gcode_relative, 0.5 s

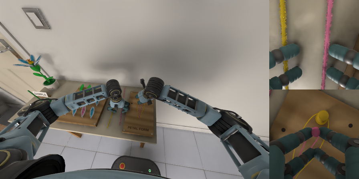R 467 4 49, 36 18 -91, 45 -89 0, 5, tips 18 -8 130, 19 13 131, -19 5 130, -19 -5 130. L 413 146 -26, 0 -1 -100, 9 -100 1, 34, tips 19 25 109, 19 -25 110, -19 -25 110, -19 25 110. Base. Head 7 48. Camera 130 11 522, 66 8 -75, 12 -99 0

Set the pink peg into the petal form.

T1 G91 G1 X0.0 Y-0.4 Z-8.3 A0.0 B0.0 C0.0 S0.0
T2 G91 G1 X0.0 Y0.0 Z0.0 A0.0 B0.0 C0.0 S23.6
T2 M100 (thumb) 0.0 -7.2 0.0
T2 M100 (index) 0.0 7.5 -0.7
T2 M100 (middle) 0.0 6.9 -1.7
T2 M100 (ring) 0.0 -8.1 -2.6
